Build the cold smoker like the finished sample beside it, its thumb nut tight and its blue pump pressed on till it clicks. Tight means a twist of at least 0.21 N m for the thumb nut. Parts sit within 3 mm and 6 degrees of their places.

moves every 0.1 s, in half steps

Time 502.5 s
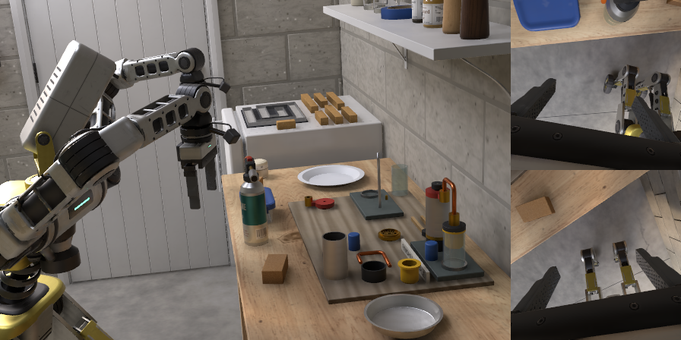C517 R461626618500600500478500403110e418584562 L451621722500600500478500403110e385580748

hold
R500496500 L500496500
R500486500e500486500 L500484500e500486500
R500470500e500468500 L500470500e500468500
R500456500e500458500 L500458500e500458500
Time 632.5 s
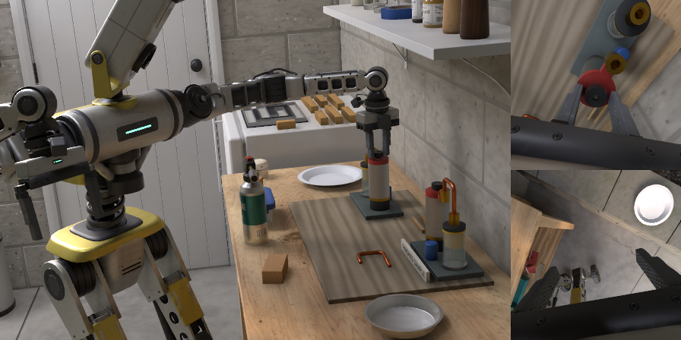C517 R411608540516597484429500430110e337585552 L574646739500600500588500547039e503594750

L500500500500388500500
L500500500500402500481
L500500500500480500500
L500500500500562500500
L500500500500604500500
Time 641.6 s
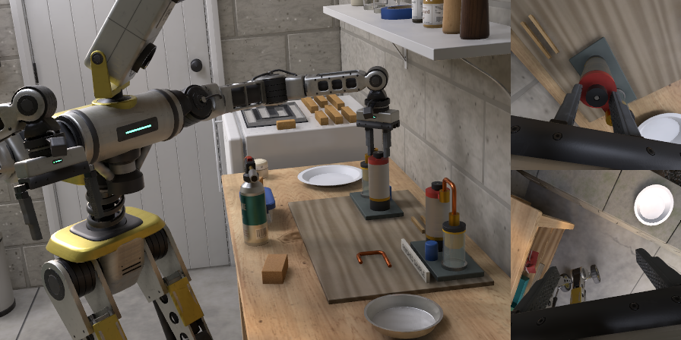C517 R411608540516597484429500430110e337585552 L574646739500600500422500563040e503595750

L498478498500502500500
L493458493500504498500
L484452477502516498500
L470462461504528498540e480444518
L456480442506542495540e470432521
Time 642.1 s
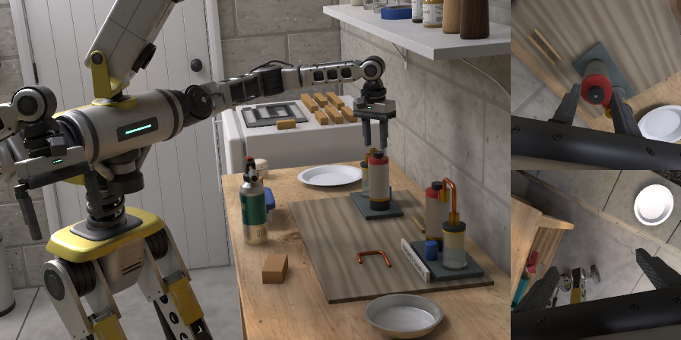C517 R411608540516598484429500430110e337585552 L571637734501600502430500572058e501587752

L445492429503552494529
L438500422503556494500
L438502420503556494500
L440496420501556494500
L442486421501556492500
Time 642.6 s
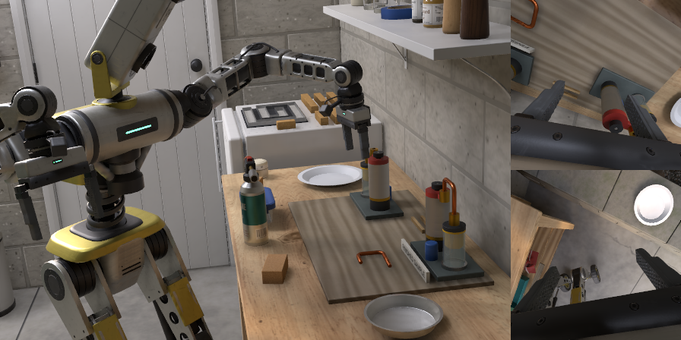C517 R411608540516597484429500430110e337585552 L555636714509600503473500596087e493574756

L444468423501554492500
L448452425499552494500
L449442429497550494500
L449440431497548494500
L453442434497544494500
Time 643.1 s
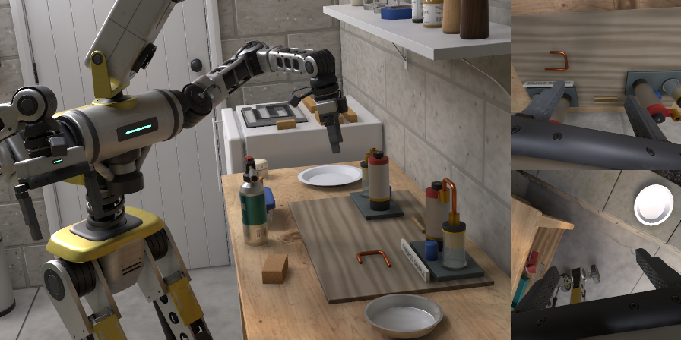C517 R411608540516597484429500430110e337585552 L540624694516599497521500598087e493574757

L458446438497540494500e530530483
L458450444498538496500e524506482
L458450446498538496500e510466481
L465458451498532496500
L476470464498524496500
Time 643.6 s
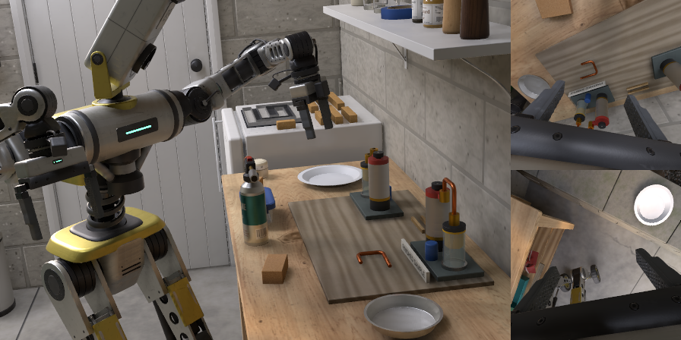C517 R411608540516597484429500430110e337585551 L529610680518598489553499585087e497571752

L488482481498514498500
L495492492
hold
hold
hold
hold
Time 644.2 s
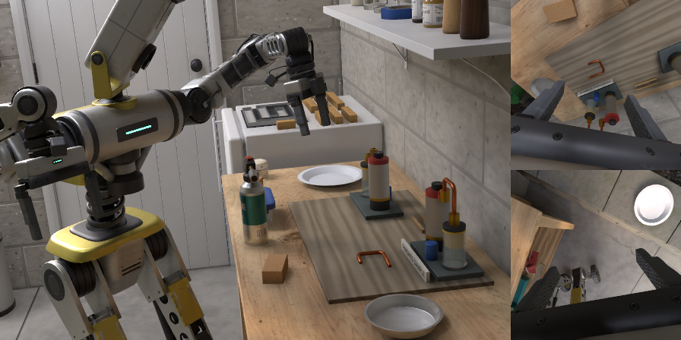C517 R411608540516597484429500430110e337585551 L528608677518598487558500581087e496568751

B500500502
B500500505
B500500508
B500500510
B500500512
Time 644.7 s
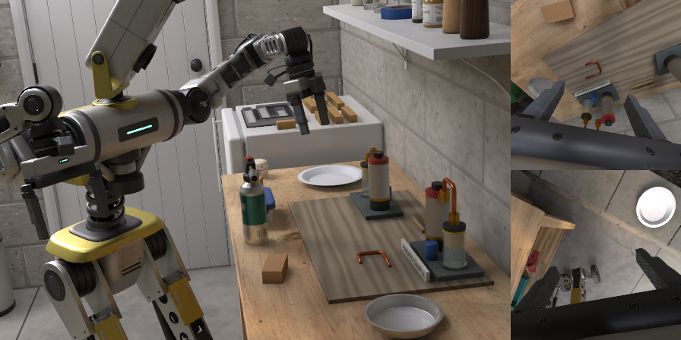C517 R414608540516597485430500428110e339585550 L527608680519598488556500583087e495568753

B500500513
B500500515
B500500516
B500500517
B500500517
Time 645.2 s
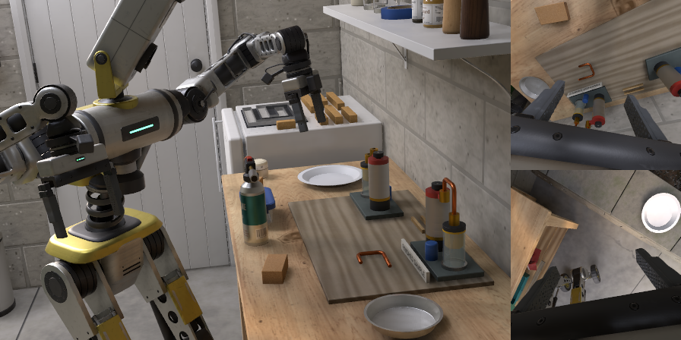C517 R421608541517598486435500424110e346585547 L526608687519598489551500586087e489568758

B500500517
B500500516
B500500516
B500500515
B500500514
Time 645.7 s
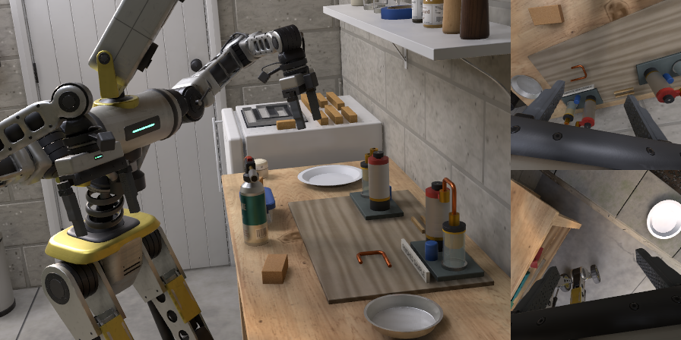C517 R429608542518598487439500420110e353585543 L525608694520598490546500589087e484568763

B500500512
B500500510
B500500508
B500500505
B500500503
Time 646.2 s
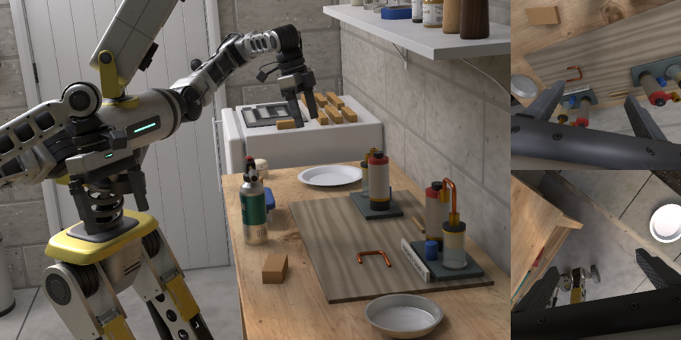C517 R432608543518597487442500419110e357585542 L524608698520598491543500590087e480568766

B500500503
B500500510
B500500522
L500500502 B500500534
R502500500 B500500545
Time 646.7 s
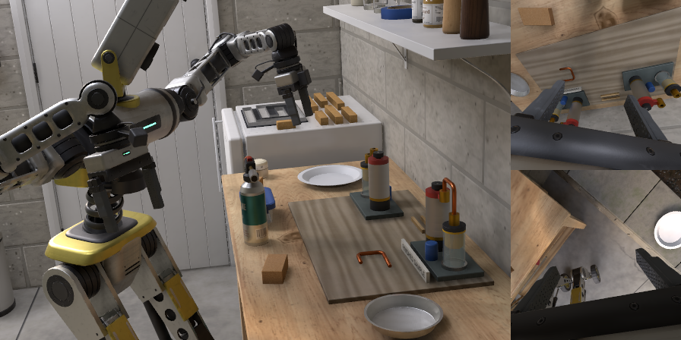C517 R441608545519597489448500414110e365585539 L521608707521598492536500593087e474568770

R502500500 L500502502 B500500555
B500500564
R502500502 L500500502 B500500570
B500500575
B500500578
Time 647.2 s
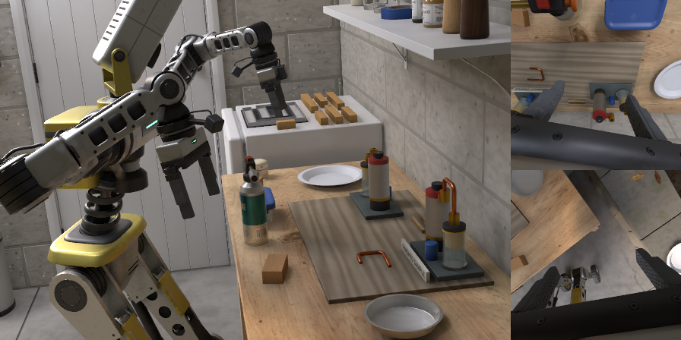C517 R470608559521598494471500404110e396585533 L506608735522598498512500599087e446569784

B500500578
B500500576
B500500573
B500500568
B500500561
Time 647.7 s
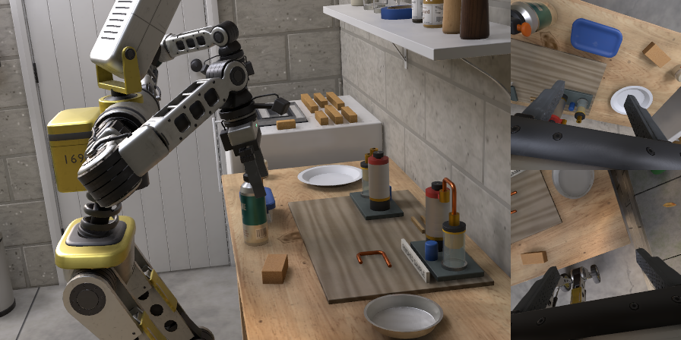C517 R496608580522598500498500400110e433585536 L483608760522597504484500599087e411569791

B500500552
B500500541
R500500497 L501500499 B500500530
B500500518
R499500499 L501500499 B502500509
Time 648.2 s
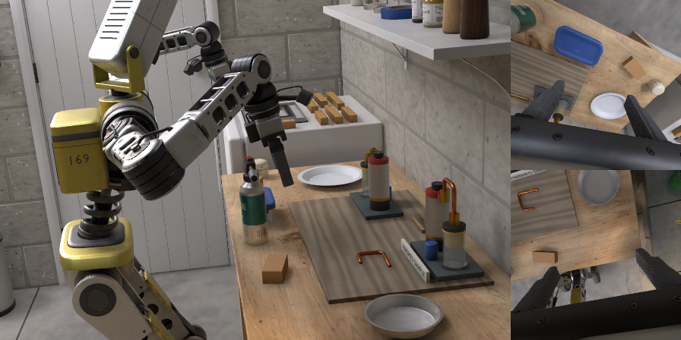C517 R506608592522598503510500401110e450585541 L471608769521598506473500596087e393569791

R499500499 L501500499 B509500514
B520501529
B528501541
R504500504 L501502504 B527501539
L498500501 B516500524
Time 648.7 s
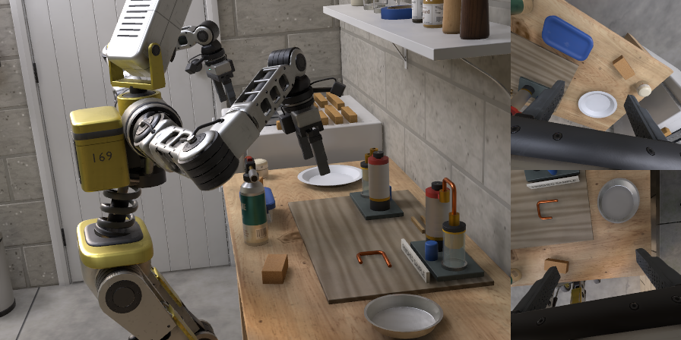C517 R524608607521598505521500402110e472585549 L470608778520598509462500593087e390569791

hold
R494500495 L498498497
R498500497
hold
hold
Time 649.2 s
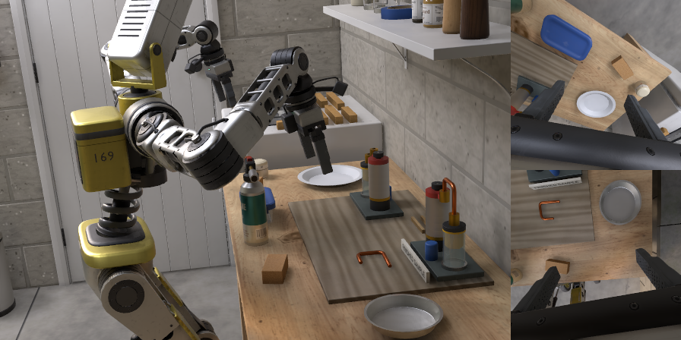C517 R524608606522598505522500402110e475585550 L470608778520598509462500592087e390568791

hold
R507516512500512497477
R519536528501524494500
R530556542500538493500
R535566552500548490500
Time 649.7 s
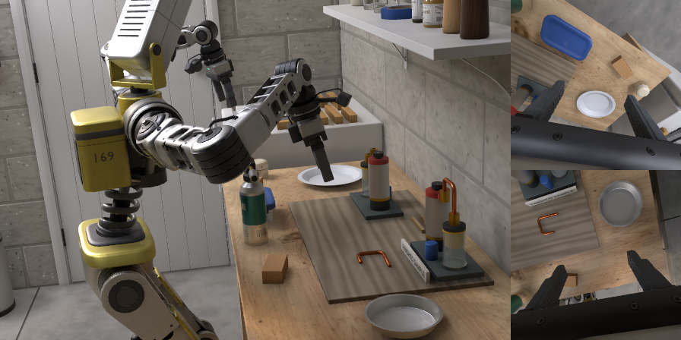C517 R528617613526597500500500400087e478583552 L469608778520598509462500592087e390568791

R538574556499552488500
R540576558499554488500
R540576558499554488500
R538574556497554487500e578482579
R536574556496554488500e577488587
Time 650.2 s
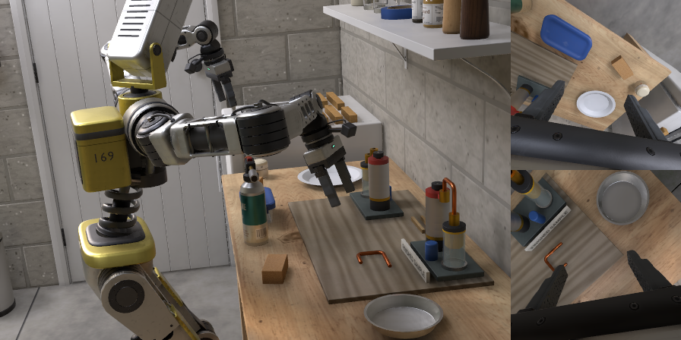C517 R539637628532593482453499412087e497578567 L469608778520598509462500592087e390568791

R536574556494554489500e576502598
R536576556495554491500e569516606
R536574556493554490500
R534574554491554492500
R533574556492554493500
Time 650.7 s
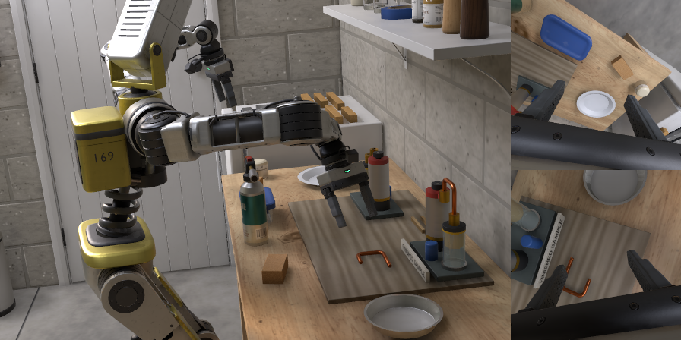C517 R548657643525589461416499446087e515583596 L469608778520598509462500592087e390568791

R533574556491554495500
R533572556491552495500
R528566552491548495500
R524560547492544496500
R518546537494534499500
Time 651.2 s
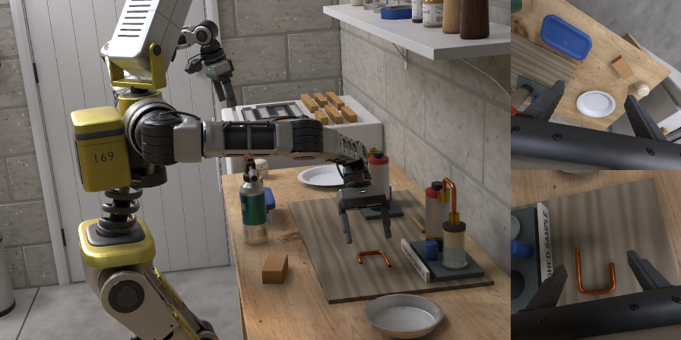C517 R555675657507584446401500488087e517599627 L469608778520598509462500592087e390568791

R514532525496522498500
R509516511497512500500
R504506505
hold
R500500500502500499500
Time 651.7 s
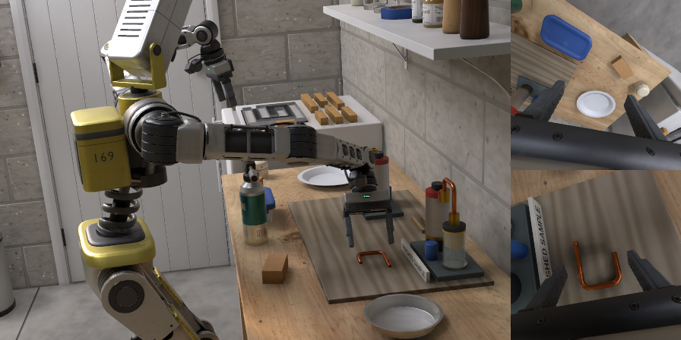C517 R556678659502583444400500495087e514605637 L469608778520598509462500592087e390568791

hold
hold
R502520493
R502538486
R501544484
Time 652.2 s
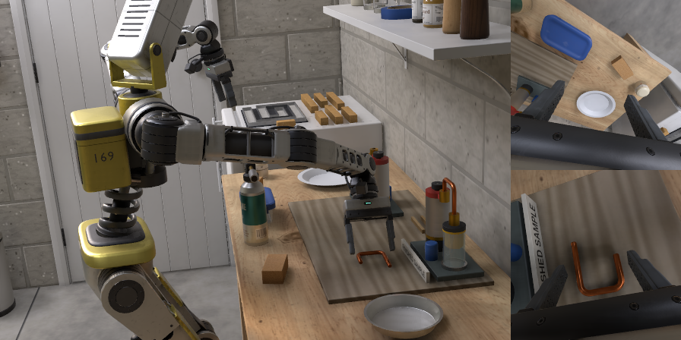C517 R557684657503583444400500496087e514608637 L470608778520598509462500592087e390569791

R501534489
R501520494
hold
hold
R500500500500500500479
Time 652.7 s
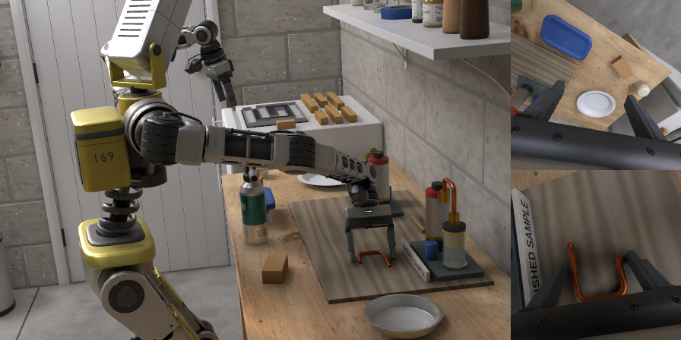C517 R557687656503583444400500495087e513610637 L469608778520598509462500592087e390569791

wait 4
R500500500500500500492
hold
hold
R498480504503498500500
R496458508508496501500
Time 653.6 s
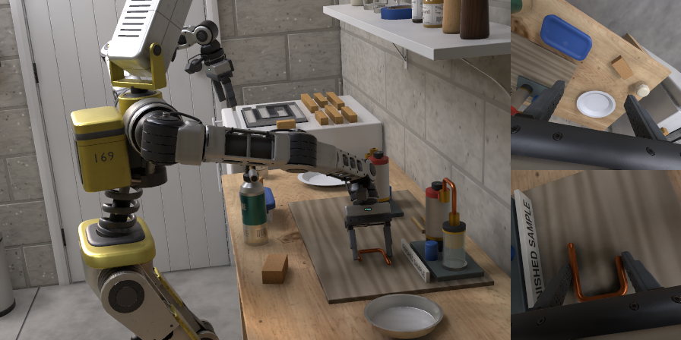C517 R557684657503584446400500494073e514609636 L470608778520598509462500592087e390569791

R487440520521490501500
R476436531534484504500 L502500496499502498500
R469434539543480507500 L511498481501508494500
R466438544547478509500 L523496462504516492500
R465438547549478511500 L538494438504528489500
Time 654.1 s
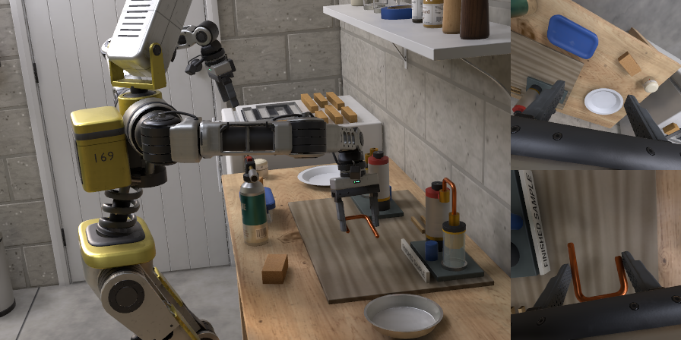C517 R549668666505597478403500478073e518596616 L473608773525596508470500595087e391566791

R464438545548478513500 L549492422503536485500
R464436545548478516500 L554490413503538480500
R464434545546478517500 L556490409501540479500
R461434545545478519500 L556490409499542478500
R460434543545476519500 L556490409499542478500
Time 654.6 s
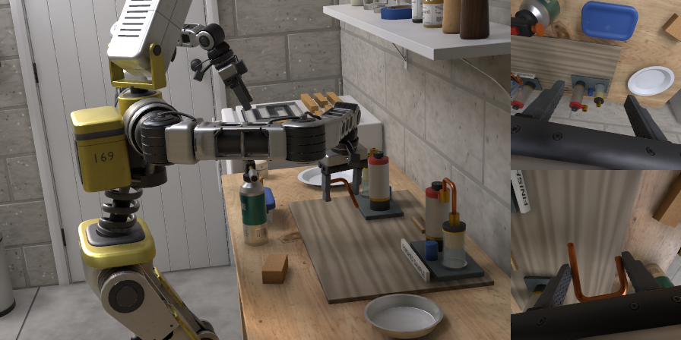C517 R539650678490597521409500458073e517593601 L487605749542590497506500600087e400554787

R459434542544476521500 L555490407497540480500
R459432542542478525500 L554488406496540478500
R459432542541478527500 L554488406493540478500
R458430540541476527500 L552488407493542480500
R458428537540476529500e500514507 L552488407491542482500
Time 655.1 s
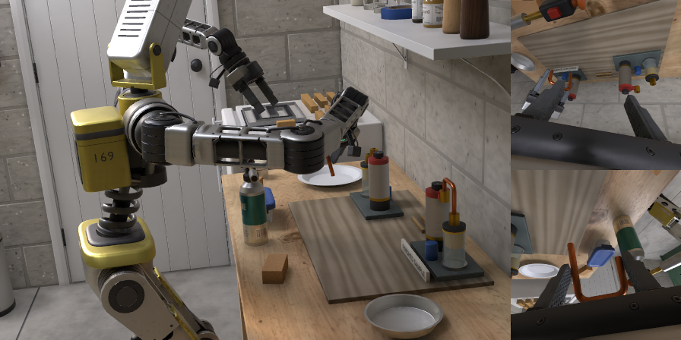C517 R528631689462577550421501439073e516597598 L501603724553581476542500591087e414546782

R458428537537478532500 L551488405490540480500e572508498
R461432535533480530500 L547488413488536481500e575528505
R465442530528482526500 L541490425489532486500e572540508
R476456521521486521500 L530492444491524489500e555536506
R484472512514490515500 L519494463494516492500e535524503
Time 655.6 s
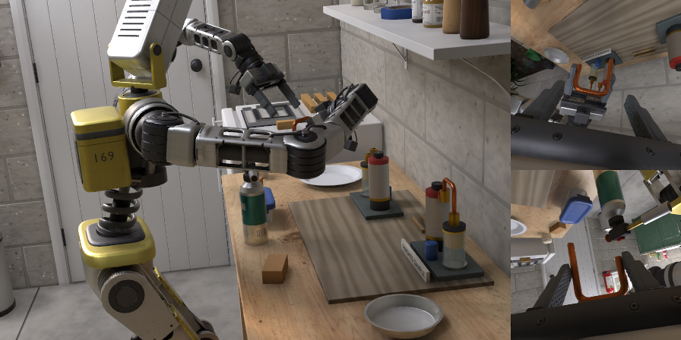C517 R520616697437551559431500427073e516601603 L511601705552572454566500575087e433552782

R490486507 L511496481496508495500e517510499
R497494502502498503500 L505498494499504498500
R498498501501500502500
hold
hold
hold
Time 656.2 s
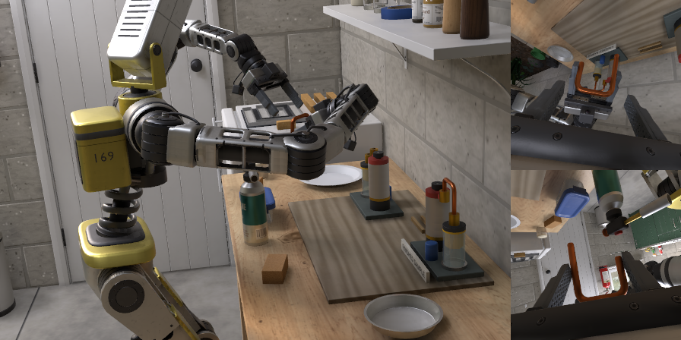C517 R519615697436548559432500426073e517602604 L512600703552571452568500574087e435553782

L508512494
L516524485
L524532479
L523532477
L518528481
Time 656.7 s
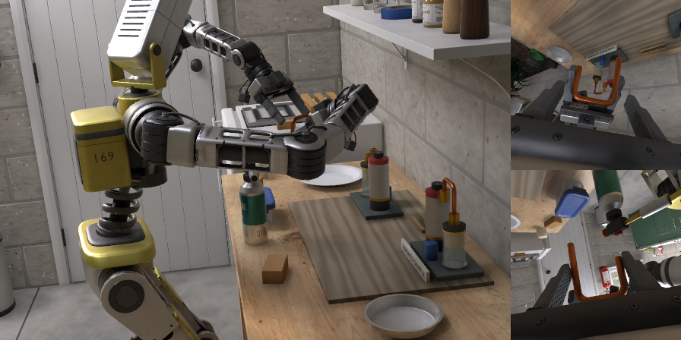C517 R519615697436548559432500426073e517602604 L517606699552571452568500574087e441552778

L515520486499500498500
L508510494
hold
L500500500
L500500500500500500479
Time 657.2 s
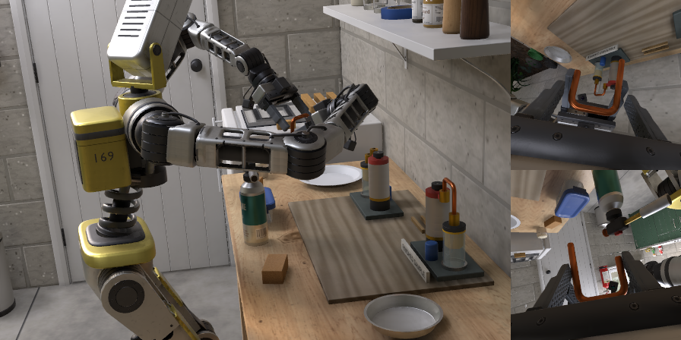C517 R519615697436548559432500426073e517602604 L518609697552570452568500574087e444552777

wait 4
L500500500500500500492
hold
hold
R500500500500500500515
hold
hold
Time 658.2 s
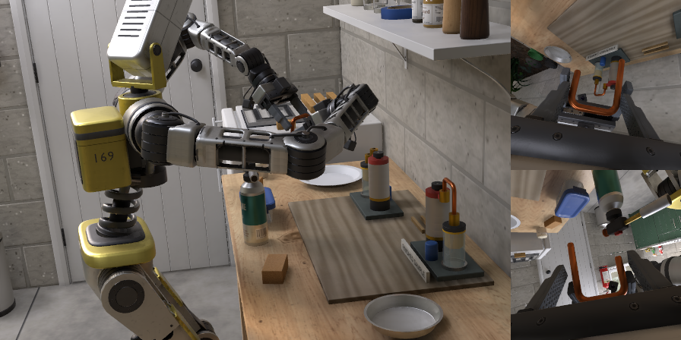C517 R519615697436548559432500426088e517602604 L519609697552570452568500574073e444552777

hold
R507494492
R523484480
R536474462499502498500
R544468443496506495500
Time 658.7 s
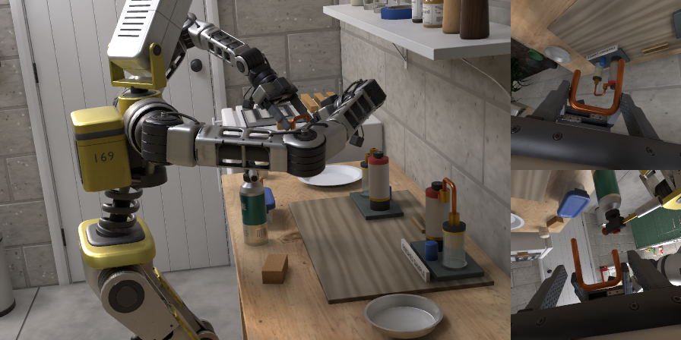C517 R524611692437549560432500427088e517600603 L519609698552570452568500574073e444552777

R537472426492516493500
R518484413486526488500
R502496405481534485500
R495500402478538484500
R494500401477538487500
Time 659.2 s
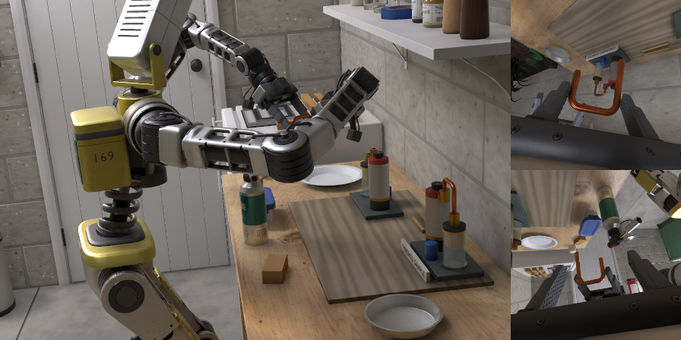C517 R527608667461565565414500449088e508595580 L519609697552570452568500574073e444552777

R493500399477538487500
R495502398476538488500e429478418
R493502396474538492500e428476429
R493500396474536495500
R493500396474536495500
